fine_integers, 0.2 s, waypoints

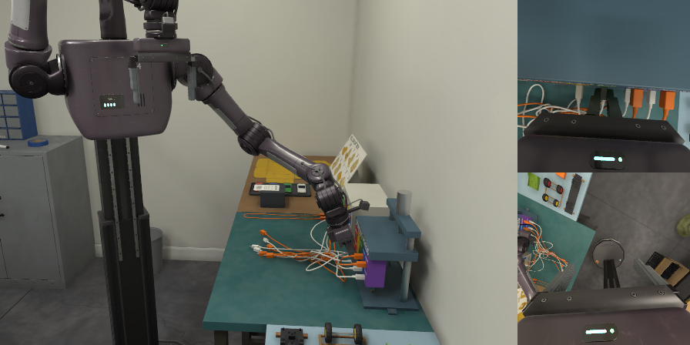R 439 32 593, 0 0 -100, 0 -100 0, 110. L 474 571 87, 21 35 -91, 85 -52 0, 11. Base. Camera 1366 -210 706, -85 44 -29, 45 89 0
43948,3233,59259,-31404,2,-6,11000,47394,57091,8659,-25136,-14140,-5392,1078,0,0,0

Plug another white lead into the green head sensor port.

44141,3363,59164,-31428,1,28,11000,48183,58456,8756,-24950,-14129,-5646,0,0,0,0
